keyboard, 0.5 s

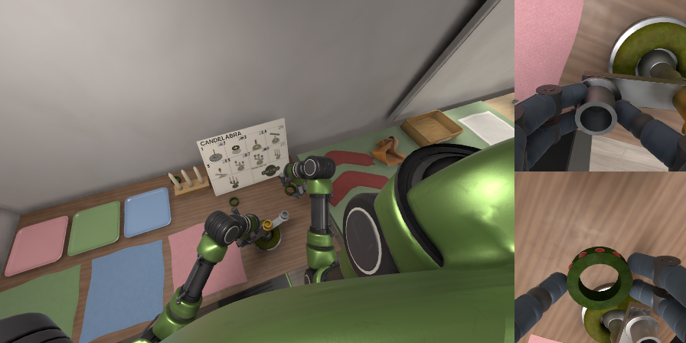R 142 711 359, 3 100 -2, 76 -3 -65, 45, tips 0 -33 145, 12 29 147, -12 29 146. L -31 738 167, 2 100 -5, 84 1 54, 19, tips 0 18 144, 12 -18 146, -12 -19 146. Base. Head -20 58. Camera 889, 0 85 53, 100 0 0

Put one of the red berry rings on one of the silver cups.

R> x15 thumb 0 -1 1 index 0 -1 -1 L> d1 f1 x15 thumb 0 5 4 index 0 -5 2 middle 0 -4 3
